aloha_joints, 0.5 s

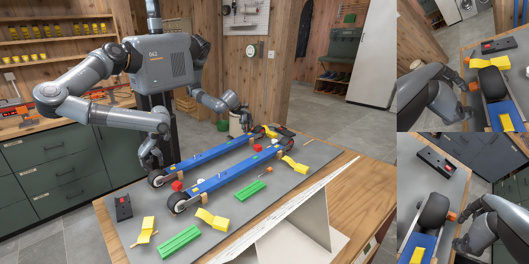R joints 40 69 -74 125 -119 94 -4, 282 -206 60, 1 26 -97, -32 -91 -25, 18, tips 17 22 124, 26 70 125, 6 44 75, -13 40 66. L joints -34 12 -19 128 -32 -99 119, 292 345 53, 21 0 -98, 27 -96 5, 18, tips 17 -22 124, 26 -70 125, 6 -44 74, -13 -41 66. Torso joints 792. Base. Camera 1001 -462 576, -74 50 -45, 59 81 -6
[-0.590, 0.216, -0.324, 2.228, -0.564, -1.734, 2.077, 0.19, 0.017, -0.022, 0.124, 0.026, -0.070, 0.125, 0.006, -0.044, 0.074, -0.013, -0.041, 0.066, 0.704, 1.199, -1.300, 2.187, -2.084, 1.633, -0.064, 0.19, 0.017, 0.022, 0.124, 0.026, 0.070, 0.125, 0.006, 0.044, 0.075, -0.013, 0.040, 0.066, 0.792, 0.000, 0.000, 0.000]

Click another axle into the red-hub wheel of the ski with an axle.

[-0.494, 0.198, -0.301, 2.156, -0.545, -1.757, 2.057, 0.20, 0.017, -0.022, 0.124, 0.026, -0.070, 0.125, 0.006, -0.044, 0.075, -0.013, -0.041, 0.066, 0.708, 1.190, -1.299, 2.171, -2.078, 1.636, -0.073, 0.19, 0.016, 0.022, 0.124, 0.025, 0.070, 0.125, 0.006, 0.044, 0.075, -0.013, 0.040, 0.066, 0.792, 0.000, 0.000, 0.002]
